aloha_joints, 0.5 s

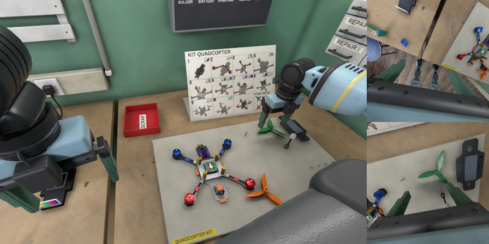R joints 75 74 -55 86 81 -89 19, 459 -547 914, 0 0 -100, -18 -98 0, 92. L joints 109 22 -65 119 -80 112 -82, 360 68 1097, 0 0 -100, 0 -100 0, 110. Torso joints 450. Base. Head -25 43. Camera 163 -35 1369, 66 -31 -68, -42 -91 0
[1.901, 0.388, -1.139, 2.069, -1.402, 1.952, -1.435, 1.00, 1.302, 1.300, -0.955, 1.504, 1.413, -1.549, 0.339, 0.84, 0.450, 0.000, 0.000, 0.000, -0.435, 0.752]

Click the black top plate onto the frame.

[1.902, 0.388, -1.139, 2.069, -1.402, 1.953, -1.436, 1.00, 1.310, 1.274, -0.921, 1.092, 1.395, -1.523, -0.043, 0.84, 0.450, 0.000, 0.000, 0.000, -0.434, 0.753]
